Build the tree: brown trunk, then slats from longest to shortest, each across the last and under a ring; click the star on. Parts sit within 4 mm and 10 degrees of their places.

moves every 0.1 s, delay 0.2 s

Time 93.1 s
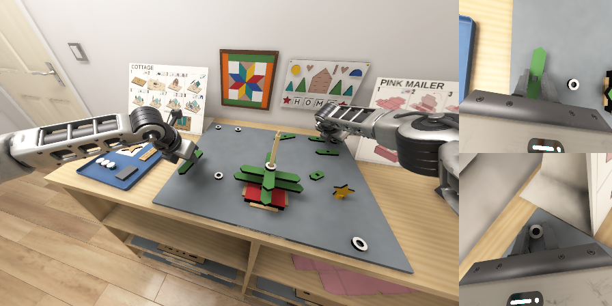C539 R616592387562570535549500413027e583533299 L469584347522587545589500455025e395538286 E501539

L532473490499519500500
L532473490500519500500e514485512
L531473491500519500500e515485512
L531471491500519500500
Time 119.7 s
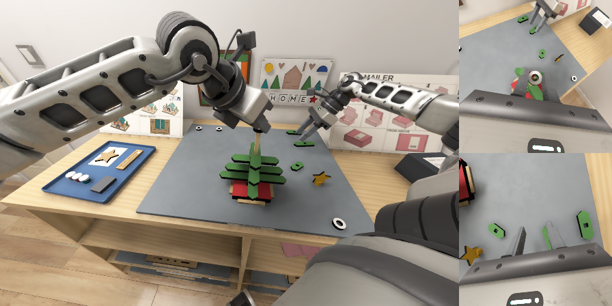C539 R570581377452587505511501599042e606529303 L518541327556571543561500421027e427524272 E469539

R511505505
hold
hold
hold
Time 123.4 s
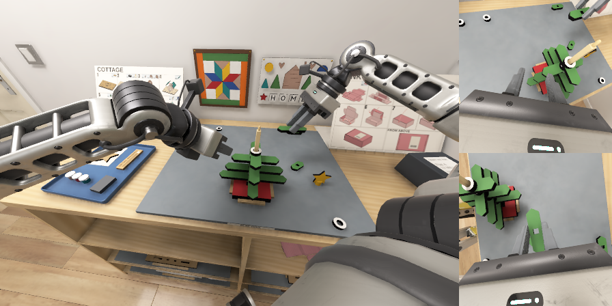C539 R547557354450587503505499600025e611533295 L493558329542570557581500441044e410533263 E469539

R468468473500502500500 L455513513500486501500
R467471471500502500500 L456512513500486501500
R465474469500502500500 L456512513500486500500
R465480469499502501500 L458512513500486500500
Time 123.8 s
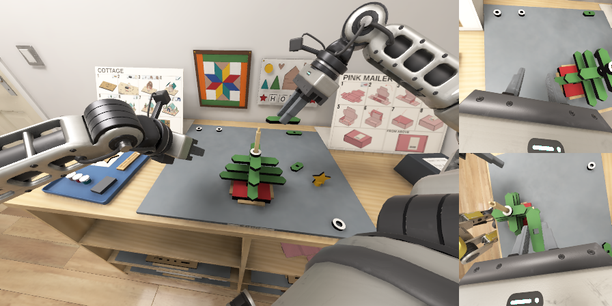C539 R533543342451587505508499600025e610530298 L473565335529571565591500459044e401536256 E469539

R467487471499503501500 L461510512500488500500
R475498477 L469507509500491500500
R484507485500501500500 L478505506500493500500
R493513493 L489503504
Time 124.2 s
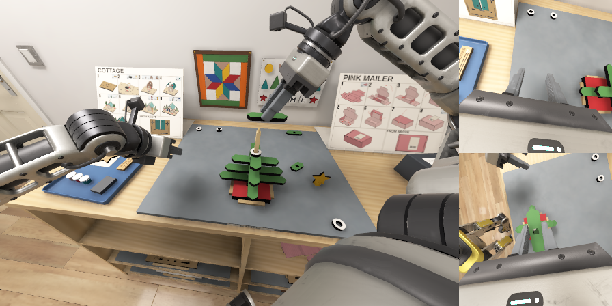C539 R518536329450587506512500599025e606523303 L455569340516571569597500477044e397539251 E469539

R498515498
R500510500
hold
hold
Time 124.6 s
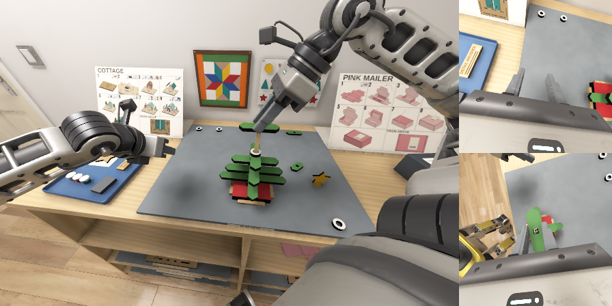C539 R515541326450587506512500599025e605524304 L451570341513571570598500481044e396540250 E469539

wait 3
R501501501
R501504501
R500507500
R500505500
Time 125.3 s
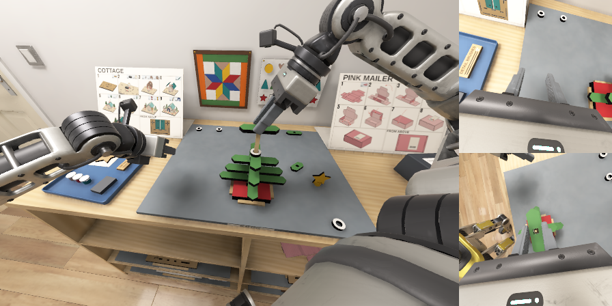C539 R516542327450587506512500599025e606524303 L451570341513571570598500481044e396540250 E469539

R500502500
hold
hold
R500512500
R500523500
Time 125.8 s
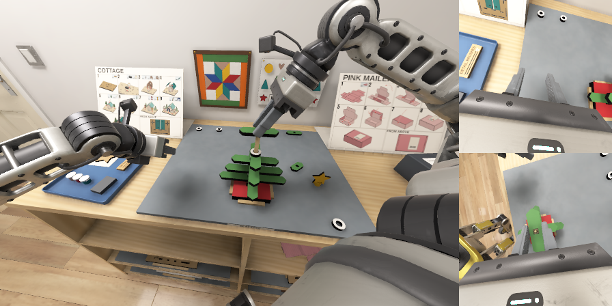C539 R516544327450587506512500599025e606525303 L451570341513571570598500481044e396540250 E469539

R500525500
R500522500
R500517500
R501512500
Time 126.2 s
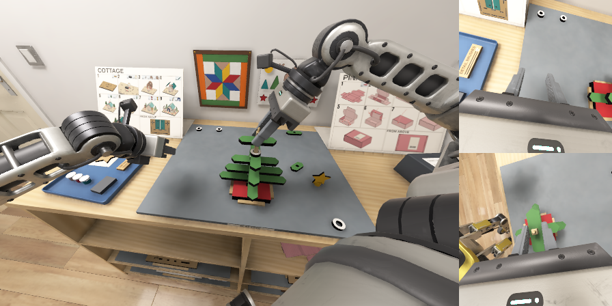C539 R516551327450587506512500599025e607527301 L451570341513571570598500481044e396539250 E469539

R501507500
R500502500
hold
hold
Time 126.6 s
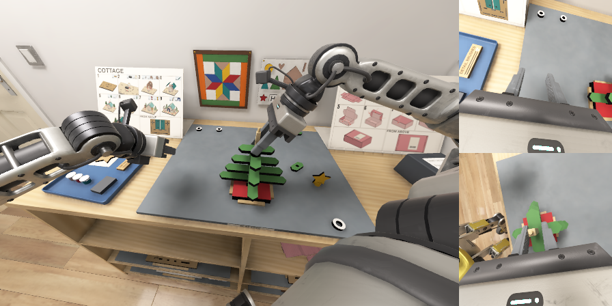C539 R516557327450587506512500599025e609529300 L451570341513571570598500481044e396540250 E469539

R500500500500500500518
hold
R500500500
hold
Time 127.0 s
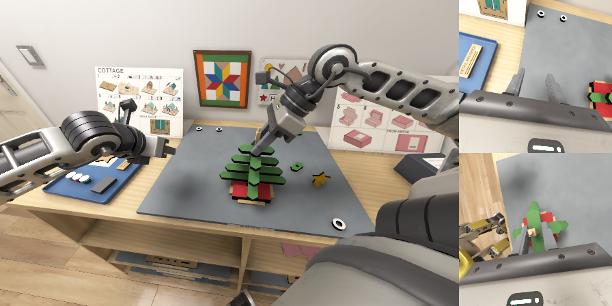C539 R516557327450587506512500599039e608528300 L451570341513571570598500481044e396540250 E469539

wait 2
R494495501500501500500
R483487503500503500500
R472484511500506500500
R464485521500510499500
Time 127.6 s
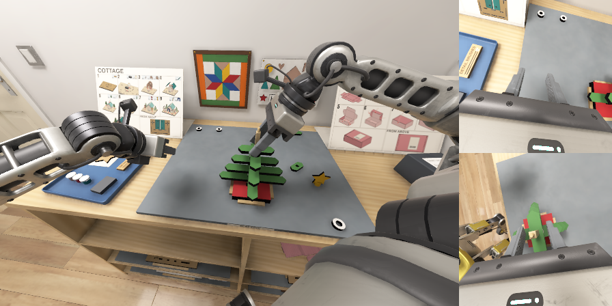C539 R514556327451587507513500599043e608528301 L451570341513571570598500481044e396540250 E469539

R467494533500512499500
R476507542500512500500
R487519547500512501500
R494525549500512501500e487500510
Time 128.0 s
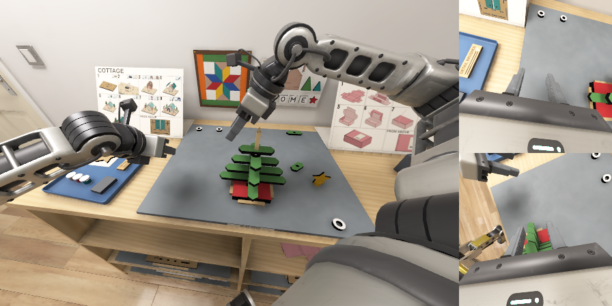C539 R500551338453587514528500596043e596519313 L451570341513571570598500481044e396540250 E469539

R497527549501511500500e486500510
R496526549501511500500e485503511
R494525549501512501500e480503513
R491523550501512501500e476501514
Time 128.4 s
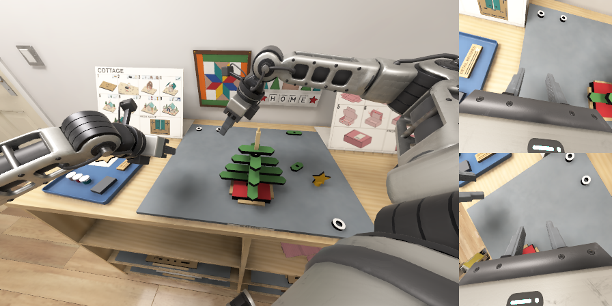C539 R496561359456587521544500590043e588518319 L451570341513571570598500481044e396539250 E469539

R490521550501512500500
R490522550500513500500
R491523550500513500500
R493524549501512500500
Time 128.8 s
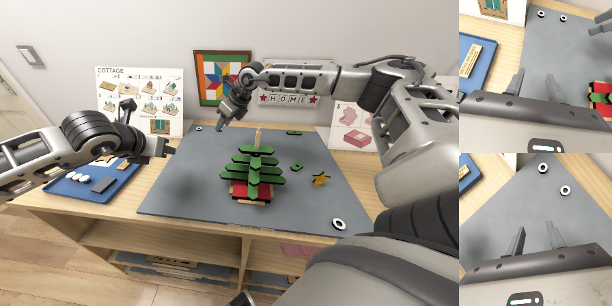C539 R492571380460587529559500581043e577519326 L451570341513571570598500481044e396539250 E469539

R494524548501511500500
R494522547501511500500
R495519542501510500500
R496514532501508500500
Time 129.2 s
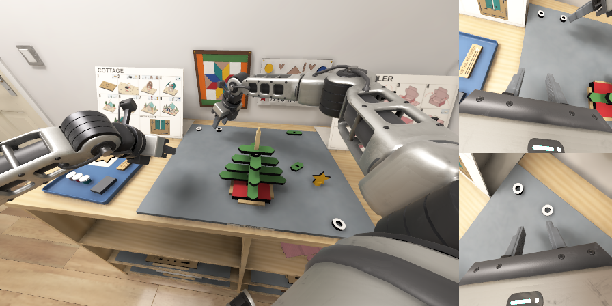C539 R488581401465587536572501569043e561524331 L451570341513571570598500481044e396539250 E469539

R498509520501505500500
R500504509
hold
hold
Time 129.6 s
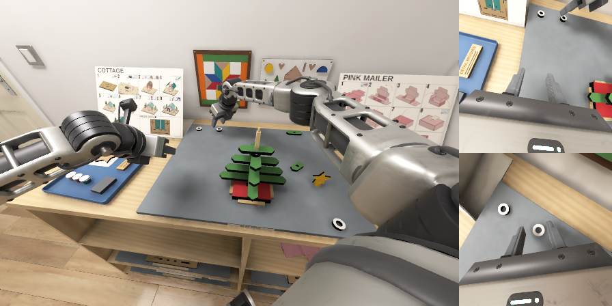C539 R486586413469587539579500562043e546530333 L451570341513571570598500481044e396539250 E469539

hold
hold
R501509500
R501517500
R500517500
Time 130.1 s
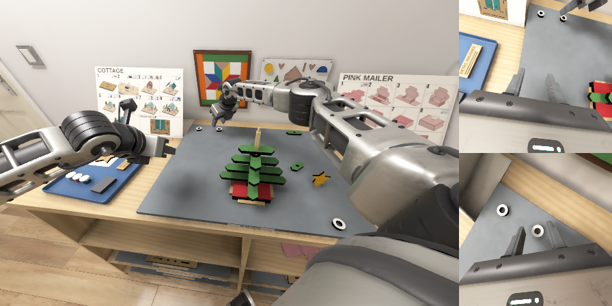C539 R486586413469586540579500562043e545530333 L451570341513571570598500481044e396539250 E469539

R500510501
R500505500
hold
hold
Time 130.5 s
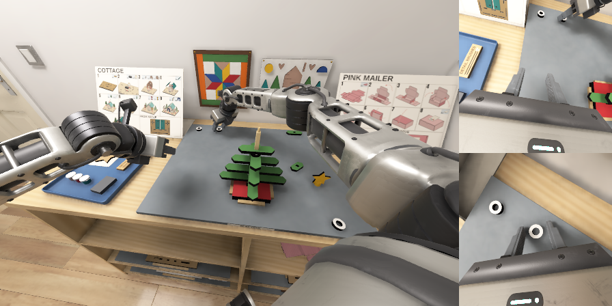C539 R487593413469586540579500562043e544533333 L451570341513571570598500481044e396539250 E469539

hold
R500500500500500500460
R500500500500500500460
R500500500500500500460
hold
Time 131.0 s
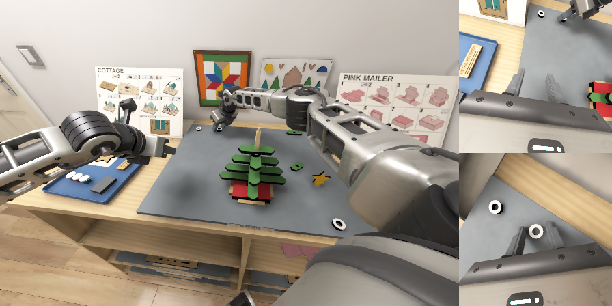C539 R487593413469586540579500562028e544533333 L451570341513571570598500481044e396539250 E469539

R501494496500499500500
R504485490500497500500
R508477481500495500500
R511474470499494500500
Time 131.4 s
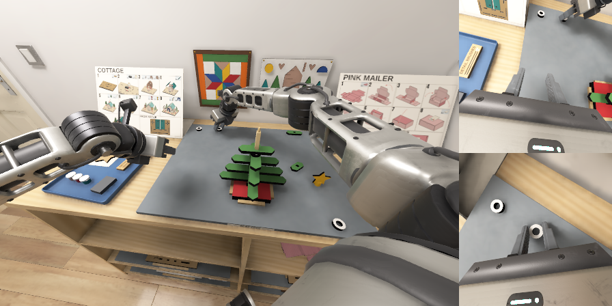C539 R487591412469586540578500562027e545532333 L451570341513571570598500481044e396539250 E469539

R513473462499493500500e545479492
R514472459499493500500e543479489
R515473459499493499500
R515473460499493499500
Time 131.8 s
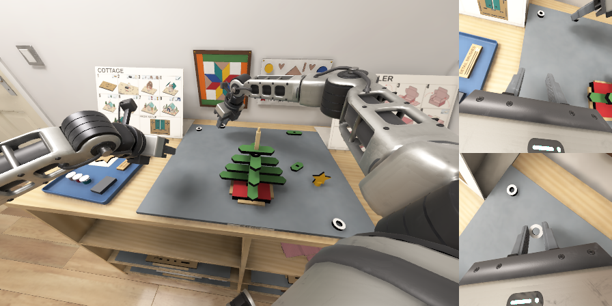C539 R492579399465586537572500569027e562524331 L451570341513571570598500481044e396540250 E469539

R515472461499493500500
R515470461500492500500
R515470462500492500500
R514469463499492500500
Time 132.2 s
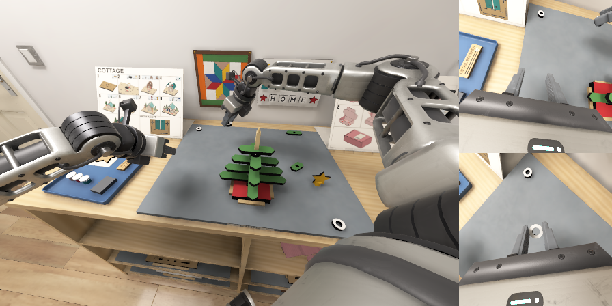C539 R498567381462586533564500576027e578519325 L451570341513571570598500481044e396540250 E469539

R514469463499492500500
R514469462499492500500
R514470461499492500500
R514471460499492499500
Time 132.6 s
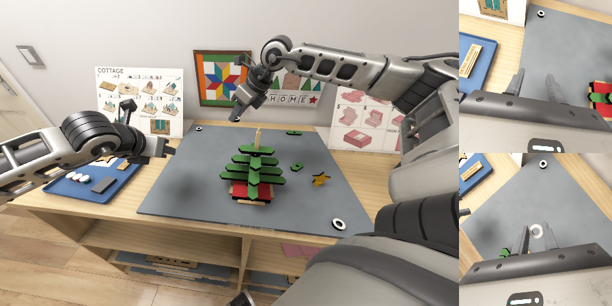C539 R505554365458586528555500583027e590518318 L451570341513571570598500481044e396540250 E469539

R514474459500493499500
R513477457500493500500
R512481456499493500500
R511485456499494500500
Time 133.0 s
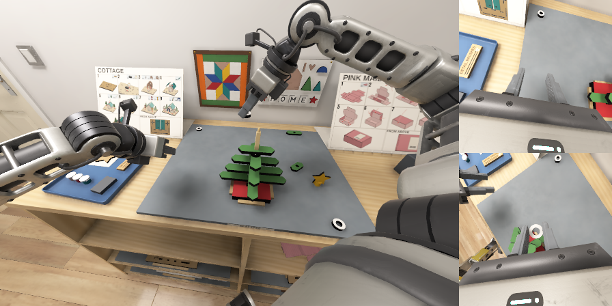C539 R511542347456586524546499589027e598519311 L451570341513571570598500481044e396540250 E469539

R509492463499496500500
R506500473499497500500
R503508483
R501513493
